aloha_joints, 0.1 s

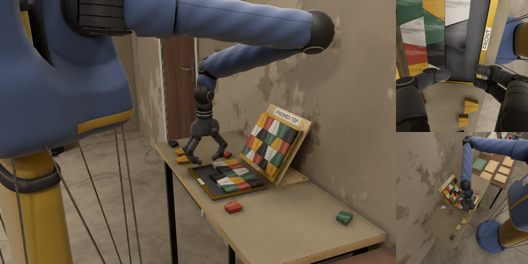R joints 81 30 -114 125 -71 -22 21, 500 -89 58, 0 0 -100, -95 30 0, 47, tips 0 -36 159, 15 34 160, -15 34 160. Torso joints 842. Base. Camera -412 -1162 669, 60 73 -33, 76 -64 -4
[1.420, 0.518, -1.983, 2.176, -1.238, -0.386, 0.361, 0.31, 0.000, -0.036, 0.159, 0.015, 0.034, 0.160, -0.015, 0.034, 0.160, 0.842, 0.000, 0.000, 0.000]

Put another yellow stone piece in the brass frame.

[1.418, 0.404, -1.968, 2.132, -1.251, -0.366, 0.420, 0.31, 0.000, -0.035, 0.159, 0.015, 0.034, 0.160, -0.015, 0.034, 0.160, 0.843, 0.000, 0.000, -0.001]
